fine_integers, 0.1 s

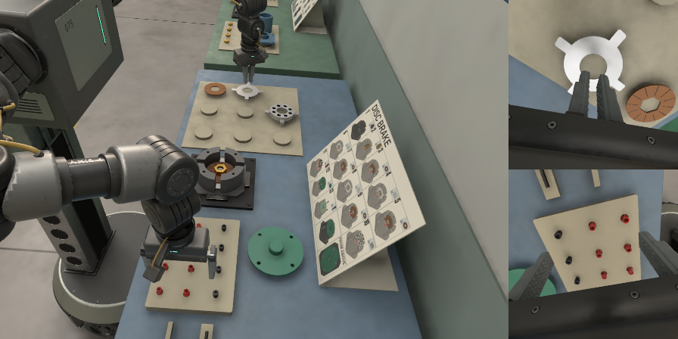R 446 -435 116, 0 0 -100, -100 -5 0, 110. L 496 428 65, 0 0 -100, -88 -47 0, 11. Base. Camera 583 -790 769, -2 72 -70, 99 9 6
44557,-43475,11588,-22734,21651,-68,11000,49620,42760,6535,-26894,16177,-30,1116,0,0,0

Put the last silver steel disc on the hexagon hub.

44574,-43485,11572,-22735,21650,-60,11000,49647,42748,6029,-26895,16172,-31,1116,2,0,-1
